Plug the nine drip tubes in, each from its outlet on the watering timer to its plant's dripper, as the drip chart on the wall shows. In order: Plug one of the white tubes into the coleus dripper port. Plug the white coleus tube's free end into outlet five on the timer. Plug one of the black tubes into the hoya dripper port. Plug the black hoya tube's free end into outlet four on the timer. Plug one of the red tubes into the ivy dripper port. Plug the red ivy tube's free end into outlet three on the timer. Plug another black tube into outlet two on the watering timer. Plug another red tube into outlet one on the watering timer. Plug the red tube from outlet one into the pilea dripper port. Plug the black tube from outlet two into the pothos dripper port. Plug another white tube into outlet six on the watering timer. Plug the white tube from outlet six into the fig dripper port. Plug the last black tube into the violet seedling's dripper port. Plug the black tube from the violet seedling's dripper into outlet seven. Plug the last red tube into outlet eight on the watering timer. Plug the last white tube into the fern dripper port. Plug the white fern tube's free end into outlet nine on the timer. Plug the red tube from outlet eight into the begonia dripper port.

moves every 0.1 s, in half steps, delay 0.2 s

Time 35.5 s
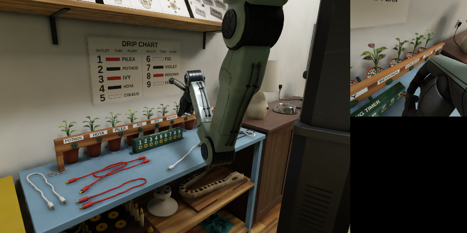C517 R510581526465593512542504591000t519544628i524569630m508555576r486552567e538582424

R550528557503536497500
R546532559503534495500
R538540559503530495500
R522548554501524497500
R502550539501514497500
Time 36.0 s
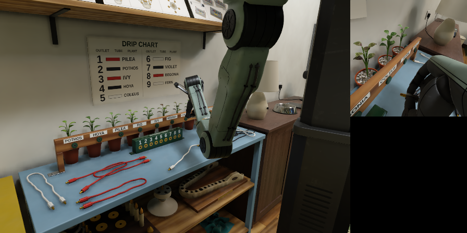C517 R525589546474593525571501570000t519544628i524569630m508555576r486552567e537578433

R491540524
R492522509502502499500
hold
Rt503514493i503485491m500500499
Rt502510495i502489493r500500499
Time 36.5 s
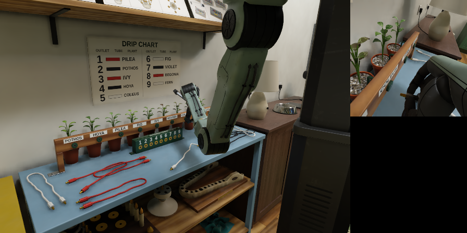C517 R525597552476593527576500565000t519544628i524569630m508555576r486552567e536577435

Rt501507497i501492495
Rt502507497
hold
hold
hold
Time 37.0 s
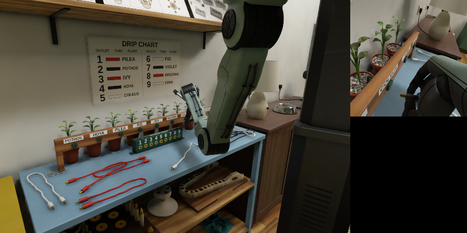C517 R525598552476593527576500565000t519543628i524569630m508555575r486552567e536577435

hold
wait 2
R496498508503504501500
R492496513506510504500
R490496516506512506500
R492496513506512504500
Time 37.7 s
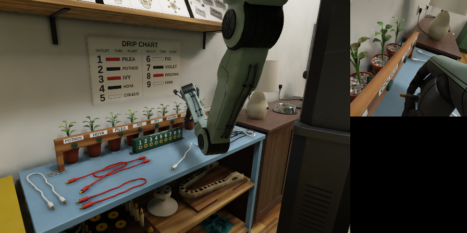C517 R524597553476593529577500564000t519543628i524569630m508555575r486552567e536577436

R494496513508512504500
R495496510508510504500
R496498506
hold
hold
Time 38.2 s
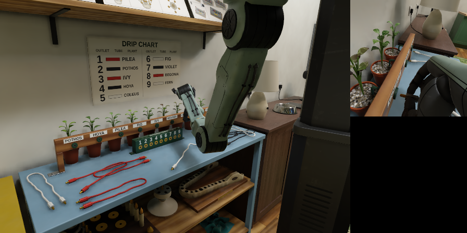C517 R522596557476590537583500555000t519543628i524569630m508555575r486552567e534576437

hold
hold
hold
R497500503
R494500508501500502500
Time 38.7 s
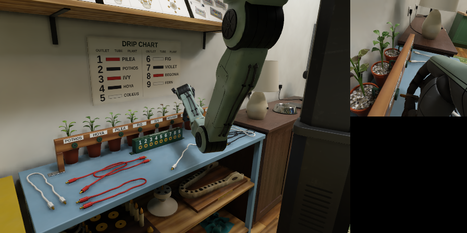C517 R522596557476590537583500555000t519543628i524569630m508555575r486552567e534576437

R494500508503500501500
R496502506503500501500
R495502504
R497500503t501509496i502490495m500499501r500500501
Rt501511495i502488494
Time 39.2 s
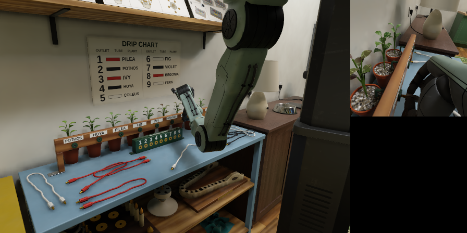C517 R521596558475589538583500555000t519543628i524569630m508555575r486552567e534576438

Rt502512494i503487493
Rt503514493i503485491
Rt503516492i503484490
Ri502483489
Rt504517491
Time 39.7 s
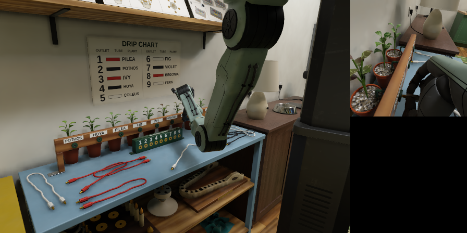C517 R521596559475589538583500555000t518544628i526569631m508554576r486552567e534576438

Rt507518490i501482489
R494502500
R490502503
R489502506
R490500507
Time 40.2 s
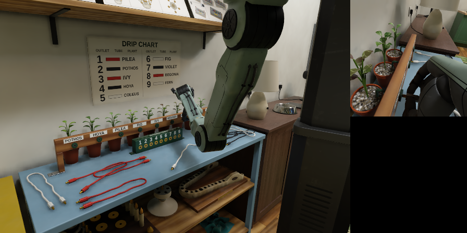C517 R520597558475589538583500555000t519544628i524569631m508554576r486552567e534576438

R488500508
R486500509
R484500509
R482500510
hold
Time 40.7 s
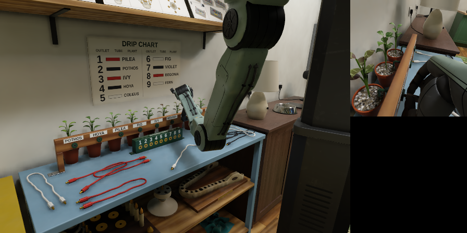C517 R520597559475589538584500555000t519544628i524570631m508554576r486552567e533575439

hold
hold
hold
R485500507
hold
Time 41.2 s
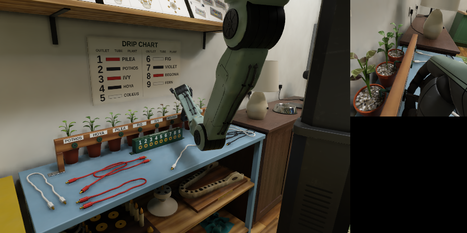C517 R519597560475589538584500555000t520545628i524570631m508554576r486552567e533575439

R491500505
R494500502
R499500498
R503500495
hold
R501498496
hold
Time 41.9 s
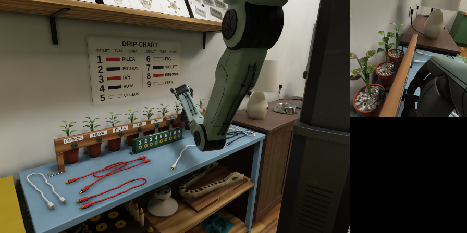C517 R519597559474589538583500555000t521544628i524570631m508554576r486552567e533575439

hold
R499498498t502509496i502490495
Rt500501500i500499500
R498500501t500499500i500501500
hold
R498500501t501499499i500501499
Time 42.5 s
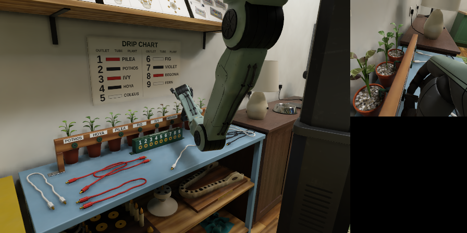C517 R519596559475589538583500555000t521543629i524570631m508554576r486552567e533575439

R498500501
R498496501t500495500i499505500m500500501r500500501
R499488498t501493501i499507500m500499506r500498505
R502470493500498500500t501494501m500500507r500499506
R506454486500494500500i500502500m500500507r500499506
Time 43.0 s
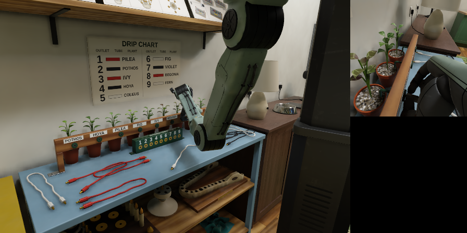C517 R519596559475589538583500555005t521540628i524574631m508554576r486552568e533575439

R503456470500482500500m500500507r500499506
R498468454498470501500i500499500m500499506r500498505
R494478449497464499500m500499505r500498504
R494484449499464498500r500499503
R494490449500464500500
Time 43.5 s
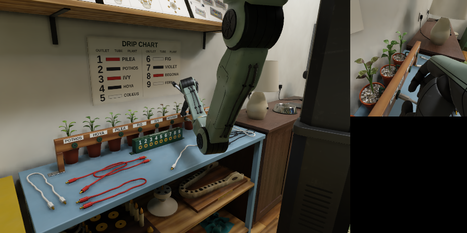C517 R519586550468589532570500571010t522535629i523578631m508552588r486549578e536578434

R494494449498462501500
R492496448498462501500
R494496449498464501500
R492496450498462501500
R492498450500462500500
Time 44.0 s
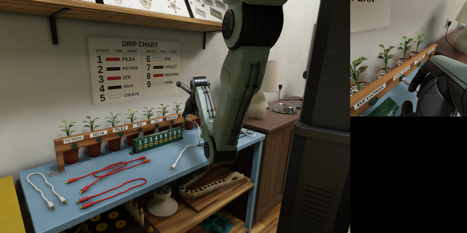C517 R516584535460590519542500591010t522535629i523578631m508552589r486549580e542582424

R494498449500464500500
R494500449497464499500
R492500450497462499500
R490500451498462501500
R492500450498462501500
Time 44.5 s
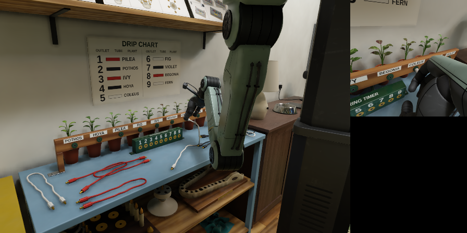C517 R514583520457590503507500600010t522535629i523578631m508552589r486549580e545584418

R492500450498464501500
R490502451497464499500
R492504450499462498500
R490506449500462500500
R490508449498464501500
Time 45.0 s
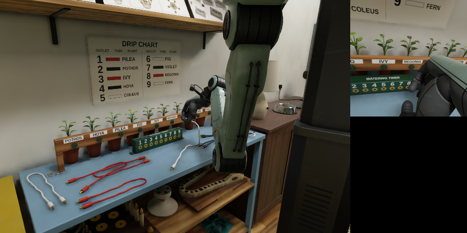C517 R512583507459591490475500597010t522535629i523578631m508552589r486549580e546584415

R490510451497462499500
R490514451497462499500
R490520451498464501500
R490526449500464500500
R489536447499462498500
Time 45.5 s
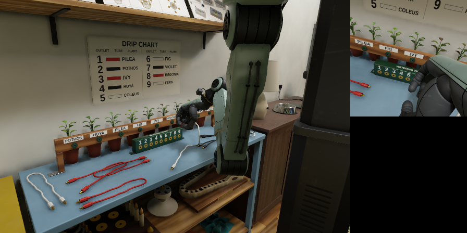C517 R510587490467591476440500580010t522535629i523578631m508552589r486549580e547585412

R490548449497462499500
R490564451498466501500
R489572453500468500500
R491568465500478500500
R496556480
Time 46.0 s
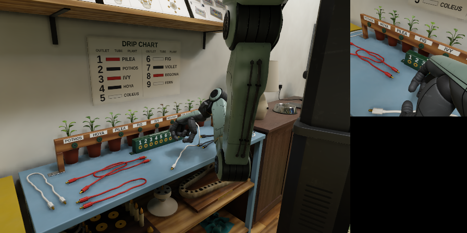C517 R507600477476591467418500558010t522535629i523578631m508552589r486549580e547586406

R498532492500498500500
R499510498
R500500500
hold
R497502497
R489514485500498500500
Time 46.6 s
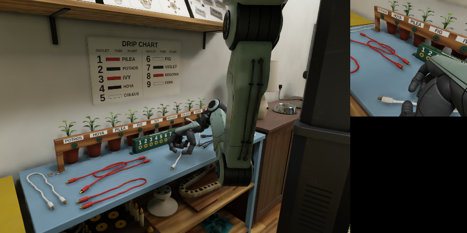C517 R506610473479591465414500551010t522535629i523578631m508552589r486549580e546586400

R480526471500494500500
R476532464500494500500
R478534465500494500500
R486534475
R492532488
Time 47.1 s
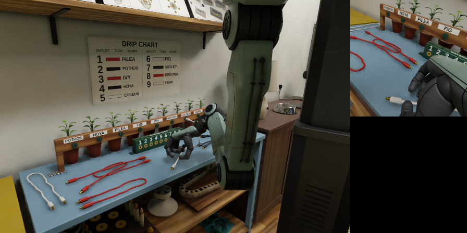C517 R502616467481591464412500548010t522535629i523578631m508552589r486549580e546587393

R496526495
R499522496
hold
R501506497
hold
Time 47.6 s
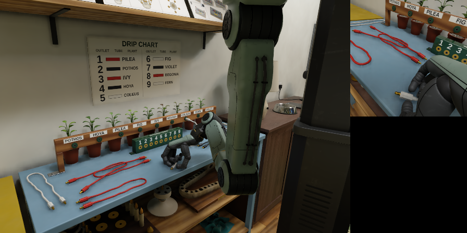C517 R500622464481591464412500547010t522536628i523578630m508552589r486549580e547586390

Ri500499500
Rt500500501i500498500
Rt500504500i501495500
R500506500t500504501
R500506500500500500500i501496501
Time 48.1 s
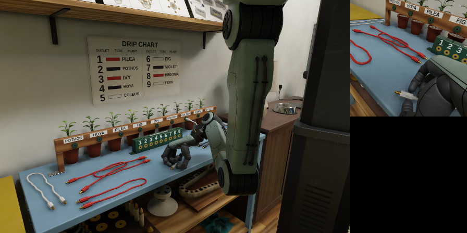C517 R501622464481591464412500547009t522536628i523576630m508552589r486549580e547587390

Ri500496501
Ri500495500
R497506499t499502500i500495500
Rt499499500i500499500
Rt500506498i501494497m500500499r500500498
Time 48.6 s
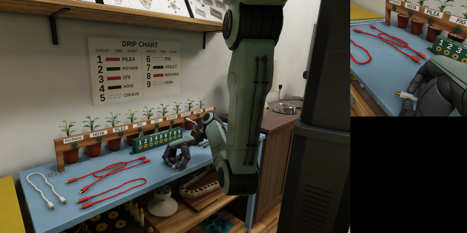C517 R501622464481591464412500547002t523540628i524569631m508552589r486549580e547587390

Rt501513494i503487493m500500496r500500496
Rt502519491i504483490
Rm500500496r500500496
Ri502484491m500500496r500500497
Ri503484491m500500496r500500497
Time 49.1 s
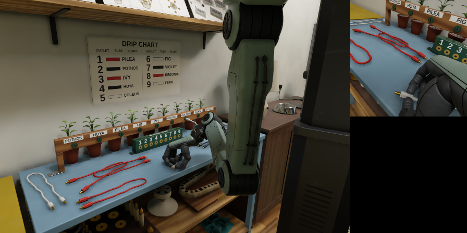C517 R501623464481591464412500547000t523541627i525567629m508552585r486549576e547587390

Rm500500496r500501497
Rm500500496r500501497
R500500500
R498486501m500500496r500501497
R498470507500504500500
